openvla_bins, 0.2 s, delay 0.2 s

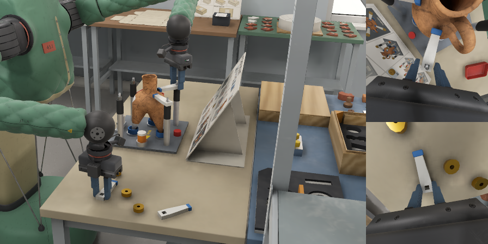R -230 202 1300, -3 91 42, 94 17 -29, 25. L -22 -136 1667, -4 91 42, -57 -36 73, 37. Camera 752, 3 -91 -42

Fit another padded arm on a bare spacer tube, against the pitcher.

128 116 125 128 128 128 0 129 118 123 128 128 128 86
